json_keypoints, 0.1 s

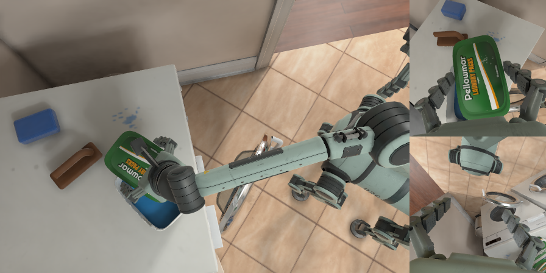R 331 40 1066, 0 0 -100, 0 100 0, 116. L 704 514 997, 57 -2 -82, -3 -100 0, 111. Camera 510 546 1730, 14 -22 -97, -84 -54 0
{"right": {"points": [330.9, 40.1, 1186.2, 330.8, -27.7, 1066.1, 330.9, 108.3, 1066.4]}, "left": {"points": [635.7, 515.8, 1095.6, 701.8, 448.0, 996.8, 705.6, 579.2, 996.6]}}

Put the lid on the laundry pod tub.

{"right": {"points": [331.0, 40.3, 1186.2, 330.9, -27.6, 1066.1, 331.0, 108.4, 1066.2]}, "left": {"points": [610.6, 555.4, 1091.4, 667.1, 485.9, 991.7, 686.0, 603.4, 991.7]}}
